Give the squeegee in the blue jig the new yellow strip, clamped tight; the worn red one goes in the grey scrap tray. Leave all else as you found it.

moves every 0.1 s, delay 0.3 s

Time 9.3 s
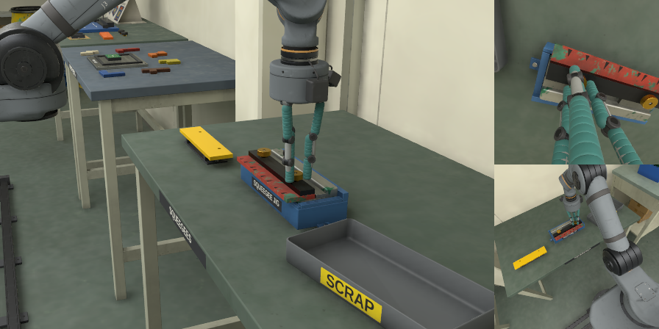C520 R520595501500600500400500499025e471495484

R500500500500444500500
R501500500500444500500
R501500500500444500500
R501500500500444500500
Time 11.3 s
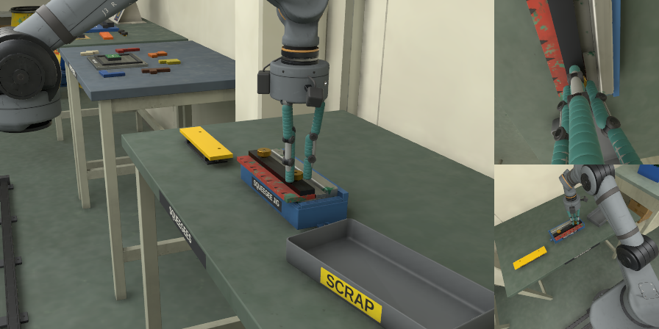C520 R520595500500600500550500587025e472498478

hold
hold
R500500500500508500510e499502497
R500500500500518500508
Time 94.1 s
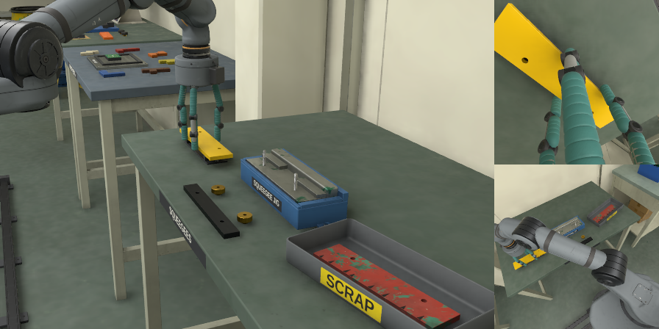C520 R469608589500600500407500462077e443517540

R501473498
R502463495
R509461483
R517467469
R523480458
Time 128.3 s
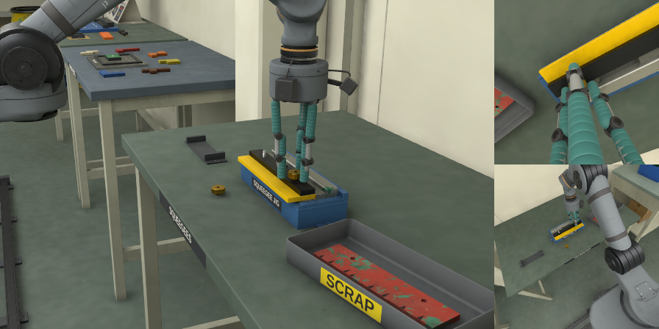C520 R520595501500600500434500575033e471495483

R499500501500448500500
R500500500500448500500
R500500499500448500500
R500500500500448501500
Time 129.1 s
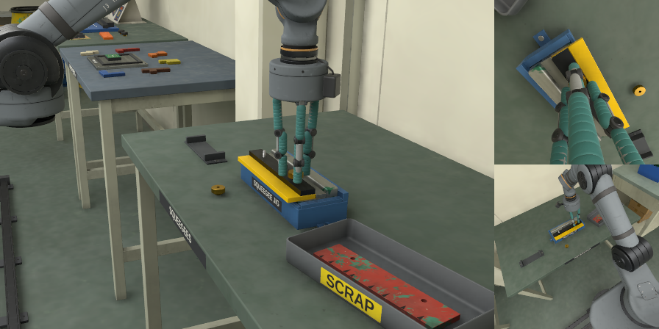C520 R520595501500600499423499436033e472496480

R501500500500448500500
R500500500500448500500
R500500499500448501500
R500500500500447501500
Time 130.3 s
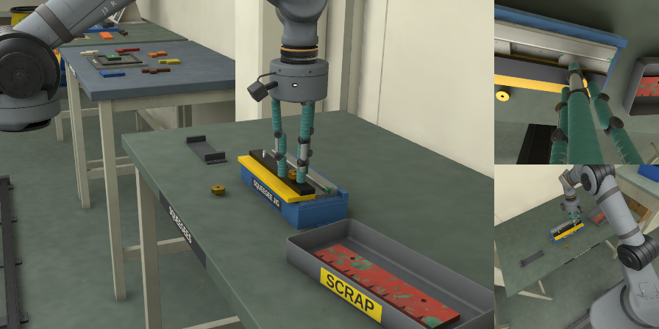C520 R520595501500600500599500488033e472497477

R501500500500447500500
R500500500499447500500
R500500500499452500500
R500500500500470500500
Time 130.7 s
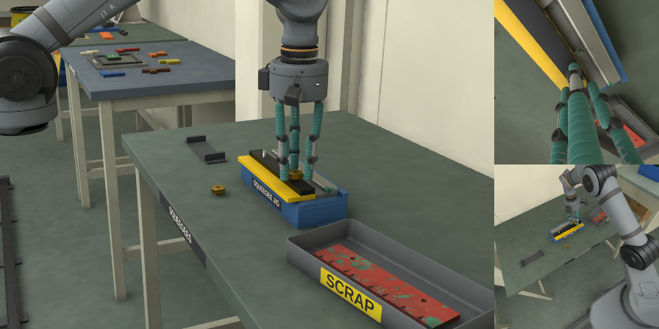C520 R520595501500600500579500561033e472499476

hold
R500500500500498500500
hold
hold
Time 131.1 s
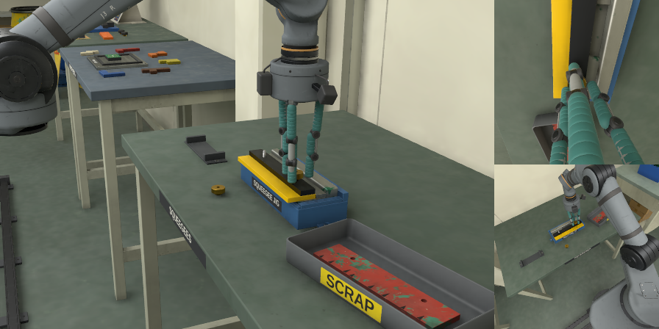C520 R520595501500600500535500594033e472499476

R500500500500508500483
R500500500500519500500
R500500500500535500500
R500500500500548500500
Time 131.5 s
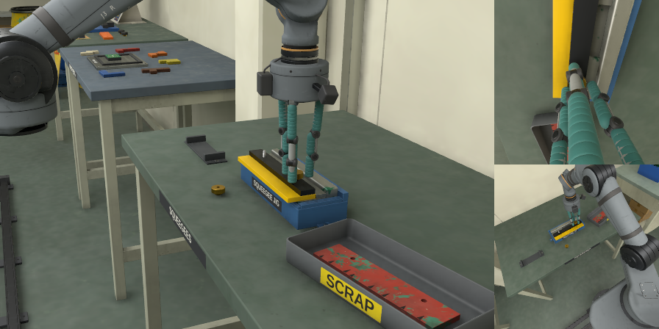C520 R520595501500600500535500594033e472499476

R500500500500555500500
R500500500500556500500
R500500500500556500500
R500500501500556499500
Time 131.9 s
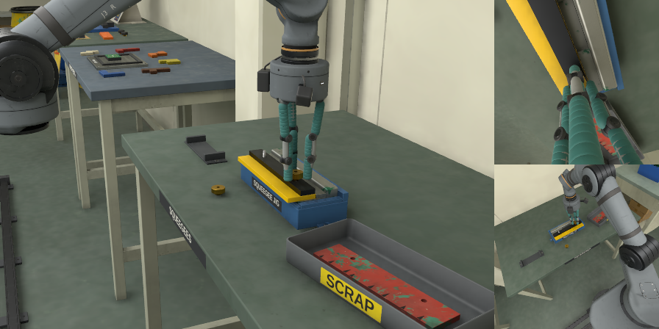C520 R520595501500600500580500560026e472499477

R500500501500556499500
R500500501500554500500e500500499
R500500501500541500500
R500500501500527500500
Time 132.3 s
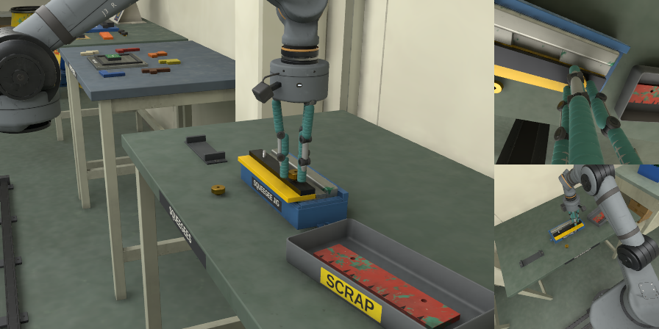C520 R520595500500600500598500482025e472498478

R500500501500520500500
R500500501500519500500
R500500501500518500500
R500500501500521499500
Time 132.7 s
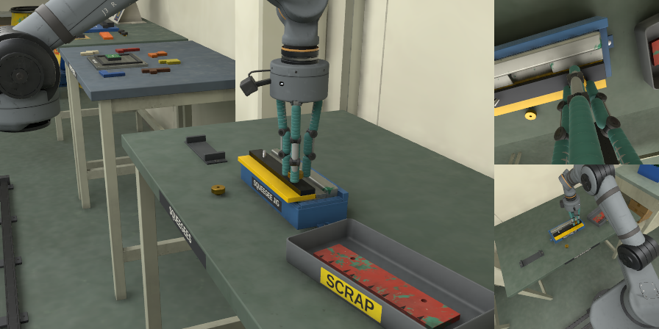C520 R520595500500600500574500433025e472498478

R500500501500534499500
R500500501500548500500
R500500501500555500500
R500500501500556499500
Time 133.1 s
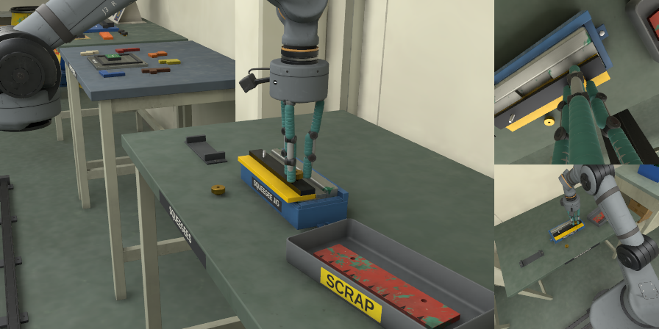C520 R520595500500600500549500413025e472497478

R500500501500556499500
R500500501500556499500
R500500501500556499500
R500500501500557499500
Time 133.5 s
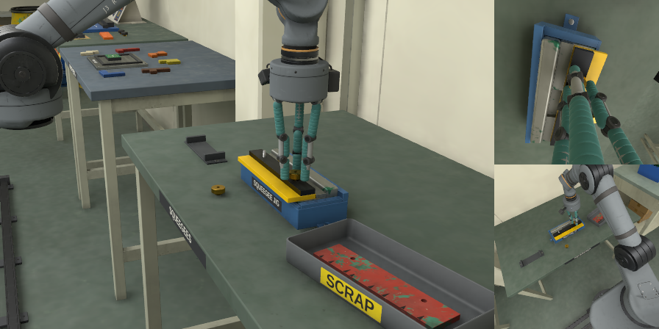C520 R520595500500600500472500404025e472497479

R500500501500557499500
R500500500500556500500
R500500500500556500500
R500500500500557500500
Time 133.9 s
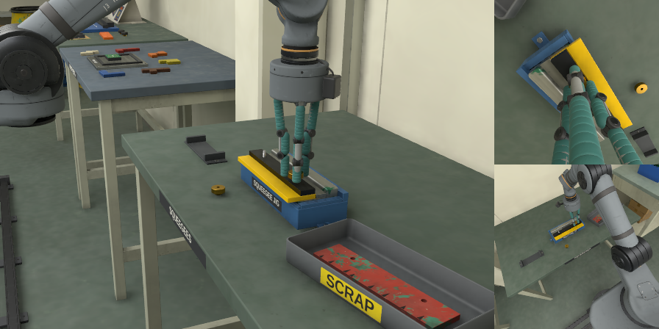C520 R520595501500600500415500448025e472496480

R500500500500556500500e499500501
R500500500500556500500
R500500500500556500500
R500500500500553500500
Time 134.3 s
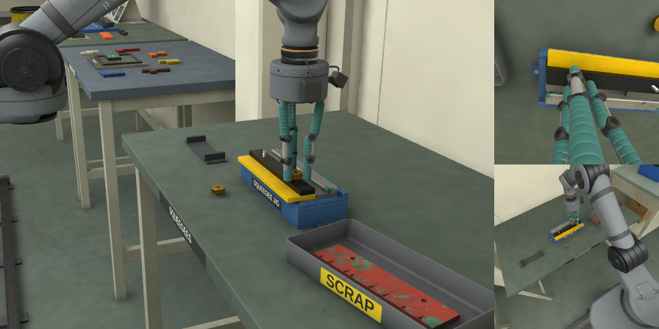C520 R520595501500600500408500538025e471495482

R500500500500533500500
R500500500500512500500
hold
hold
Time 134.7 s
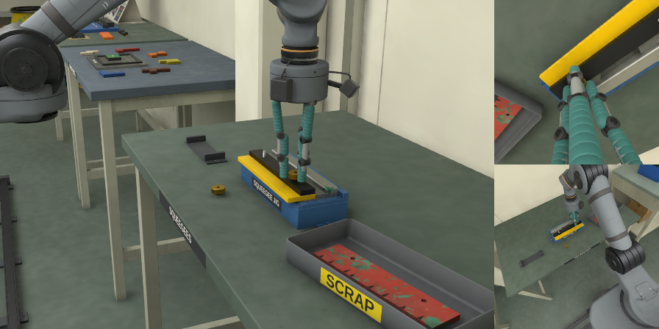C520 R520595501500600500460500592025e471495483

R499500500500492500510
R499500500500482500508
R500500500500468500500
R501500499500456500500
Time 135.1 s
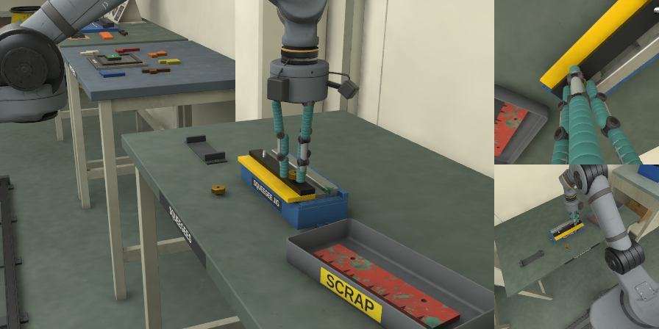C520 R520595501500600500463500593025e471495483

R501500500500449500500
R500500500500448500500
R500500500500448500500
R500500500500448500500
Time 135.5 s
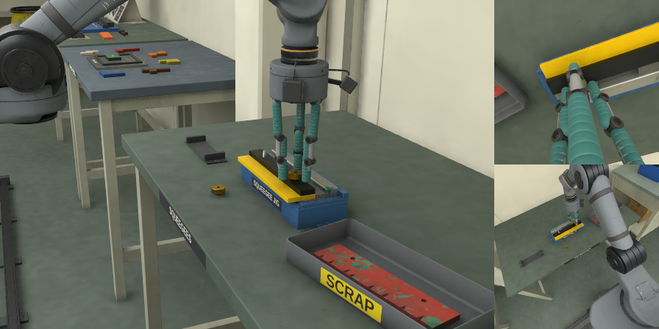C520 R520595501500600500421500562033e471495482

R500500500500448500500
R500500500500448500500
R500500500500448500500
R500500500500448500500
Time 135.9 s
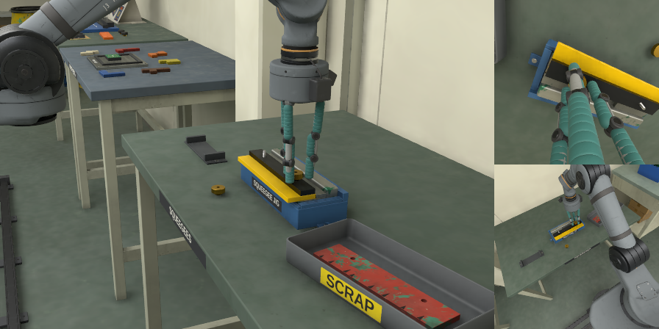C520 R520595501500600500400500499033e471495481

R500500500500448500500
R500500500500448501500
R500500500500448501500
R500500500500449500500e501504494
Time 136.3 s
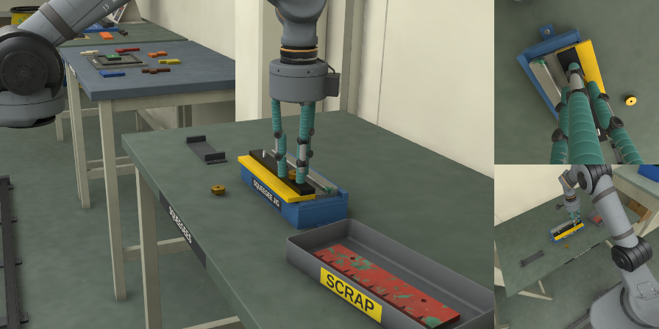C520 R520595501500600500437500423033e471496480

R500500500500448500500
R500500499500448500500
R500500500500448500500
R500500501500448501500
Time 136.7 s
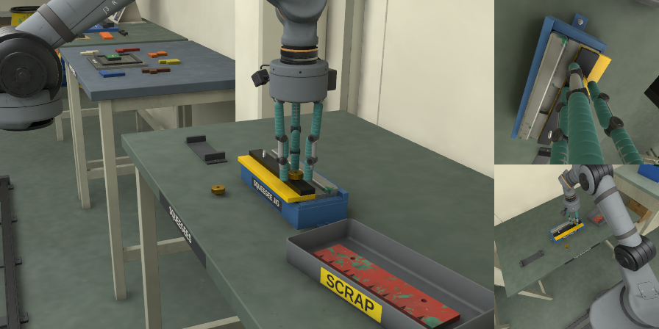C520 R520595501500600499508499400033e472497479

R500500500500448501500
R500500500500448500500
R500500500500448500500
R500500500500448500500
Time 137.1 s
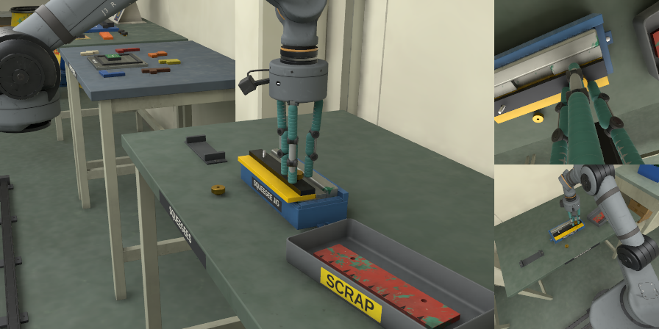C520 R520595501500600500569500428033e472498478

R500500500500449500500
R500500500500449500500
R500500499500448500500
R500500500500451500500
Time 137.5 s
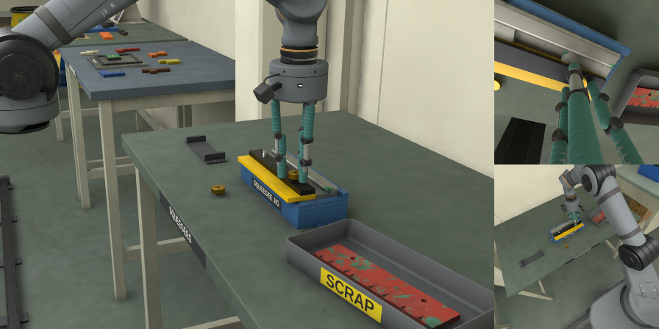C520 R520595501500600500600500497033e472498477

R500500500499469500500
R500500500499489500500
hold
hold
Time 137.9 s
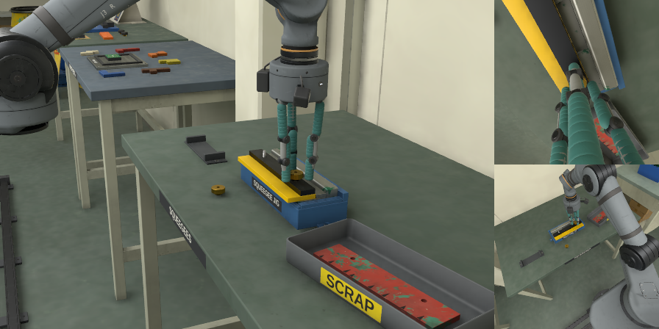C520 R520595501500600500571500570033e472498476

R501500500500508500483
R500500500500518500500
R500500501500534500500
R500500501501548500500
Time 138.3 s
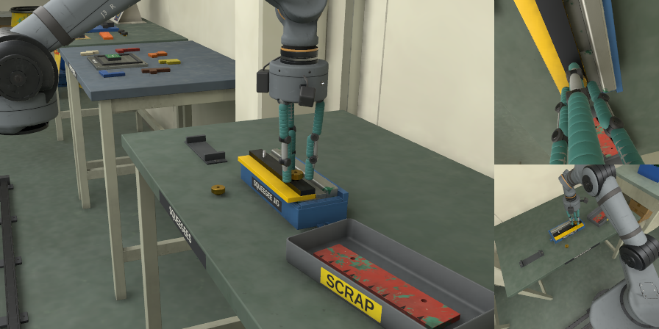C520 R520595501500600500568500573033e472499477

R500500500501555500500
R500500500500556500500
R500500500500557500500e500500500
R500500500500554500500
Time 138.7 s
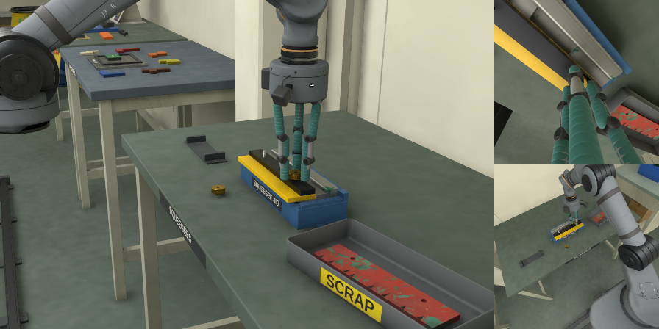C520 R520595501500600500594500534026e472498477

R500500500500541500500
R500500500500527500500
R500500500500520500500
R500500500500519500500
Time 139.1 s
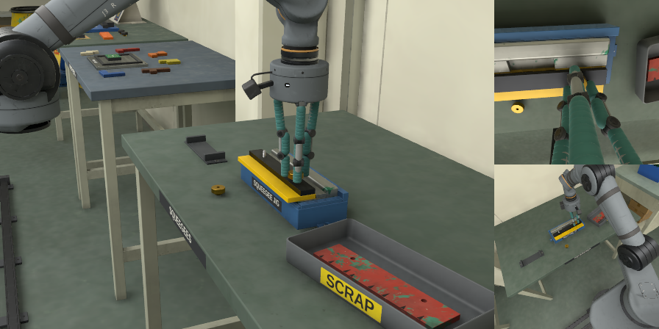C520 R520595501500600500585500447025e472498477

R500500500500518500500
R500500500500521500500
R500500500500534500500
R499500500500548500500
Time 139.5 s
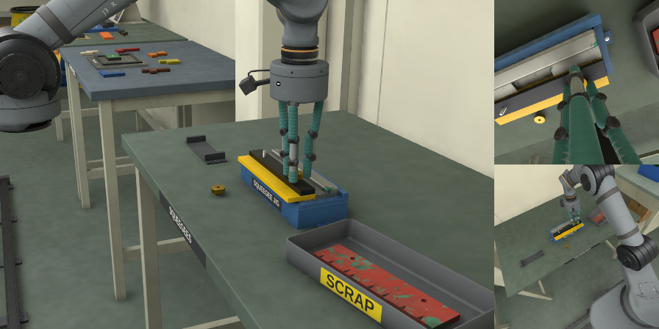C520 R520595501500600500565500424025e472498478

R499500500500555500500
R499500500500556500500
R499500500500556500500
R499500501500554500500
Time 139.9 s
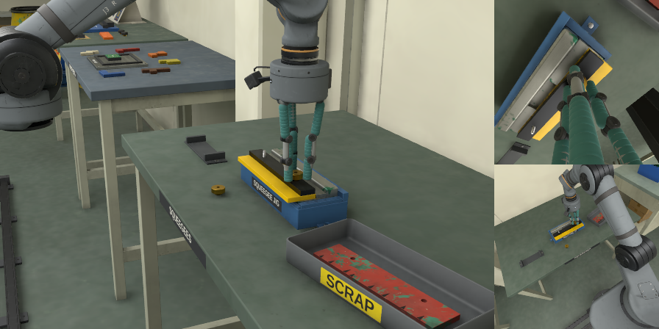C520 R520595501500600500514500401025e472497478

R499500501500541500500
R499500501500527500500
R499500501500520500500
R499500501500519500500e500501498
